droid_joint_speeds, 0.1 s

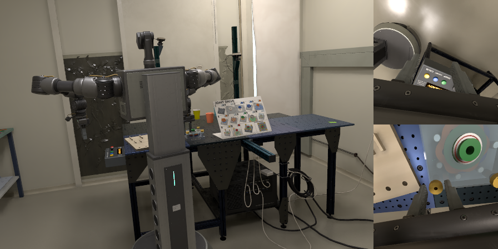R joints 91 56 -121 131 -66 -18 168, 353 -349 75, 0 0 -100, -12 -99 0, 33. L joints 101 57 -115 125 -73 -3 66, 406 363 148, -1 -1 -100, 100 0 -1, 60. Torso joints 782. Base. Camera -1588 568 574, 89 -42 -20, -44 -90 -7

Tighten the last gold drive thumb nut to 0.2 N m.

[0.00, 0.00, 0.00, 0.00, 0.00, 0.00, 0.00, 0.64, 0.00, 0.00, 0.00, 0.00, 0.00, 0.00, 0.00, 0.46, 0.000, 0.000, 0.000, 0.00]
